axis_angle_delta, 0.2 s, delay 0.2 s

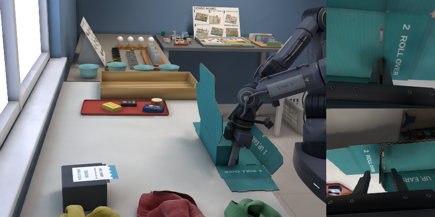R 444 -123 70, 58 0 -81, 0 100 0, 46. L 516 114 16, 16 0 -99, 2 100 0, 2. Base. Camera 919 1252 596, -14 -93 -33, -99 14 4

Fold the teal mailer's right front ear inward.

right position: 4.6 0.0 -3.7; rotation: 0.48 -0.39 0.79 0.7; gripper: 4.0
left position: -0.1 0.0 -0.8; rotation: 0.04 0.96 -0.26 1.0; gripper: 0.0
